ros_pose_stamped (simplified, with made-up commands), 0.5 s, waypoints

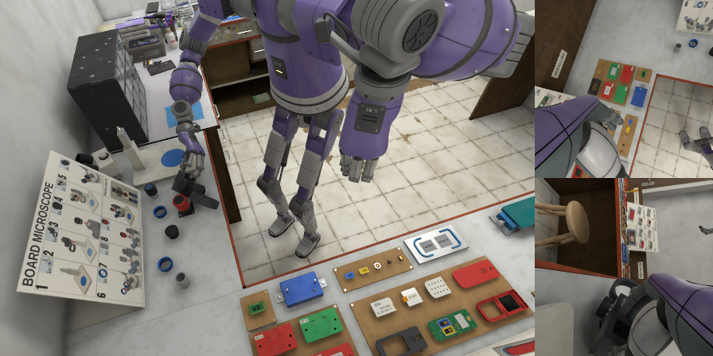R 392 -127 820, 76 21 -62, -11 97 19, 40, tips 15 19 124, 23 75 125, 6 75 125, -10 40 66. L 298 411 1220, -60 -23 -77, -72 -27 64, 96, tips 15 12 123, 21 -106 124, 4 -106 125, -13 -107 122. Base. Camera 659 579 1584, -43 -48 -77, -68 73 -8
right_pose: {position: {x: 0.3915, y: -0.1267, z: 0.8202}, orientation: {x: -0.009, y: 0.900, z: 0.112, w: 0.422}}
right_gripper: {position: 0.0403}
right_thumb: {thumb_x: 0.0152, thumb_y: 0.0195, thumb_z: 0.1242}
right_index: {index_x: 0.0232, index_y: 0.0747, index_z: 0.1255}
right_middle: {middle_x: 0.0061, middle_y: 0.0749, middle_z: 0.1251}
right_ring: {ring_x: -0.0100, ring_y: 0.0402, ring_z: 0.0659}
left_pose: {position: {x: 0.2975, y: 0.4109, z: 1.2198}, orientation: {x: 0.774, y: -0.533, z: -0.191, w: 0.283}}
left_gripper: {position: 0.0960}
left_thumb: {thumb_x: 0.0150, thumb_y: 0.0120, thumb_z: 0.1231}
left_index: {index_x: 0.0211, index_y: -0.1057, index_z: 0.1242}
left_middle: {middle_x: 0.0040, middle_y: -0.1062, middle_z: 0.1253}
left_ring: {ring_x: -0.0125, ring_y: -0.1069, ring_z: 0.1215}
base: {forward: 0.0000, left: 0.0000, turn_left: 0.000}

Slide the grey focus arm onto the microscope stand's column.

right_pose: {position: {x: 0.3914, y: -0.1270, z: 0.8205}, orientation: {x: -0.009, y: 0.900, z: 0.112, w: 0.422}}
right_gripper: {position: 0.0180}
right_thumb: {thumb_x: 0.0191, thumb_y: 0.0614, thumb_z: 0.1083}
right_index: {index_x: 0.0214, index_y: 0.0516, index_z: 0.1197}
right_middle: {middle_x: 0.0052, middle_y: 0.0526, middle_z: 0.1184}
right_ring: {ring_x: -0.0100, ring_y: 0.0402, ring_z: 0.0630}
